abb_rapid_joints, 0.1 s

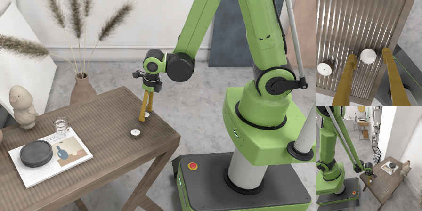R joints 15 27 165 1 84 -164, 490 -120 23, 8 -1 -100, -51 -86 -3, 63. Torso joints 8. Camera 616 851 830, -14 -78 -61, -99 13 7
MoveAbsJ [15.3,26.9,165.4,0.7,84.5,-164.4], vmax, fine, tool0;
g_MoveTo 62.7;
Set_torso [7.8];

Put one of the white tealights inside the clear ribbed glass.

g_MoveTo 24.0;
